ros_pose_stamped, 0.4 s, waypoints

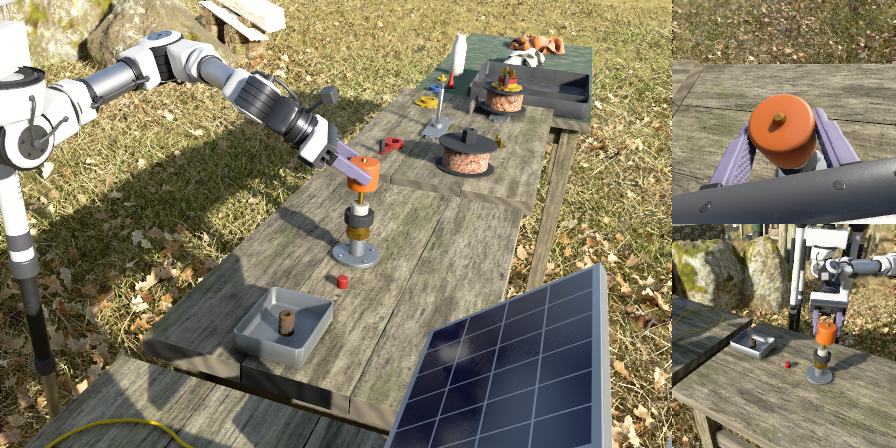R 848 53 176, 84 8 -54, 9 -100 -1, 54. Camera 865 -1024 612, -5 89 -45, 99 8 6
pose: {position: {x: 0.8482, y: 0.0535, z: 0.1756}, orientation: {x: -0.876, y: -0.036, z: -0.480, w: 0.024}}
gripper: {position: 0.0542}

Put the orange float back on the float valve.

pose: {position: {x: 0.8484, y: 0.0535, z: 0.1410}, orientation: {x: -0.875, y: -0.031, z: -0.483, w: 0.019}}
gripper: {position: 0.0483}
